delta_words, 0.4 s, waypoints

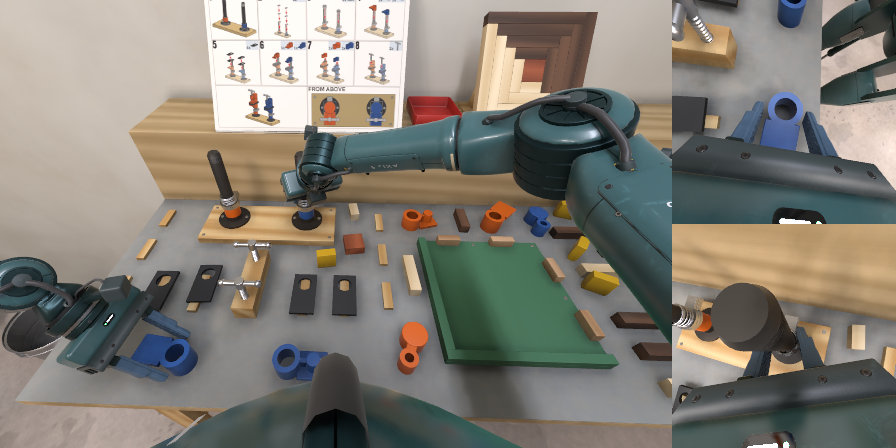R -71 399 508, -24 80 55, 92 1 39, 35. L -265 459 179, 60 80 -8, -14 1 -99, 56. Base. Head 0 44. Camera 494, 0 69 72, 100 0 0

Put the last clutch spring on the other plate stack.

R right 0 tipaway 0 open 17 L right 0 close 21 B500500500
